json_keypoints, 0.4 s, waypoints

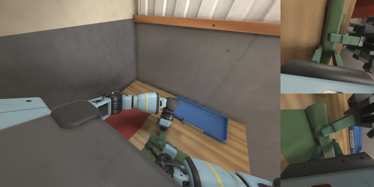R 368 35 29, 70 10 -70, 71 0 71, 33. L 380 78 30, -69 -20 -69, -70 -1 71, 32. Base. Camera 154 50 568, 58 44 -69, 60 -80 0
{"right": {"points": [283.9, 22.9, 113.0, 349.7, 34.9, 9.9, 387.2, 35.0, 47.6]}, "left": {"points": [463.4, 102.1, 112.7, 361.8, 77.3, 48.4, 398.5, 77.8, 11.3]}, "base": [0.0, 0.0, 0.000]}

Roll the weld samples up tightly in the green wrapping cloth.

{"right": {"points": [271.2, 19.6, 125.2, 333.6, 31.7, 18.9, 377.0, 31.8, 62.0]}, "left": {"points": [463.4, 102.0, 112.8, 365.3, 77.4, 44.8, 395.2, 77.9, 14.8]}, "base": [-0.1, 0.0, 0.000]}
